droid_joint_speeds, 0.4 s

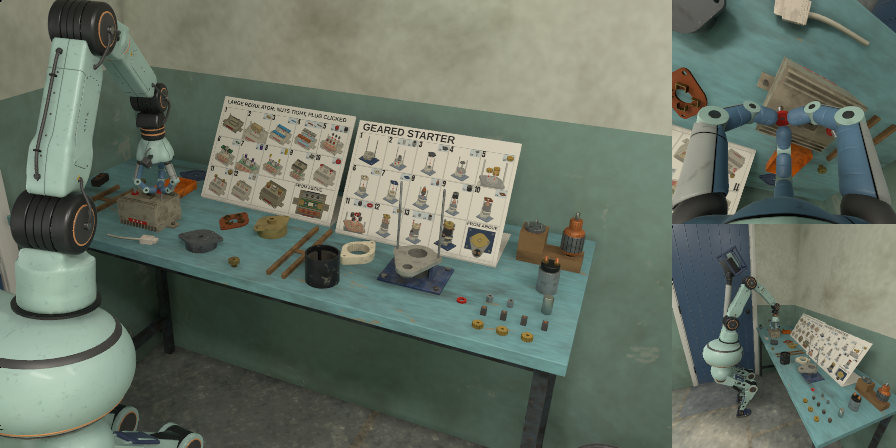R joints -16 12 111 -3 46 -68, 401 123 95, 0 1 -100, 6 100 1, 14, tips 0 -17 132, 12 6 133, -12 7 133. Torso joints 181. Base. Camera -837 -961 783, 81 38 -44, 43 -90 1

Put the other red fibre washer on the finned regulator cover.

[0.03, 0.02, 0.06, 0.05, -0.13, -0.07, 1.00, 0.000, 0.000, 0.000, 0.000, 0.000, 0.000, 0.000, 0.000, 0.000, 0.000, 0.000, 0.000, 0.000]
